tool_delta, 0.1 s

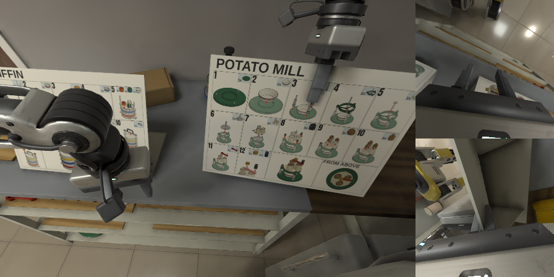R 216 237 314, -6 93 -36, 17 36 92, 3. L -153 367 159, 0 100 0, -98 0 -17, 50. Base. Head -10 50. Camera 514, 0 77 64, 100 0 0

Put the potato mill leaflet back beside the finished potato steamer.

R509513505502504510497 L500500500 B500500500
